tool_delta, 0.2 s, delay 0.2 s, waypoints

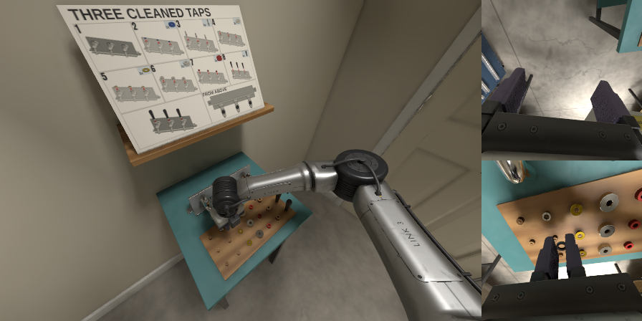R -42 540 252, -1 100 1, 80 0 60, 14. L -398 249 -10, 0 100 0, 95 0 32, 94. Base. Head -19 44. Camera 1424, 0 69 72, 100 0 0

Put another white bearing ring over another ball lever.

R542533473500499500496 L500500500 B500500500
